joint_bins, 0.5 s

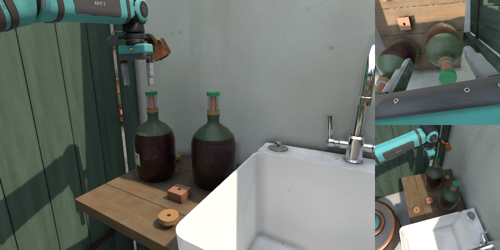R joints -6 1 83 0 96 6, 661 58 389, 0 0 -100, 0 100 0, 90. Base. Camera -7 -453 446, 87 43 -25, 43 -90 -3

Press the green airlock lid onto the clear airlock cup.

128 122 134 128 128 128 208 128 128 128
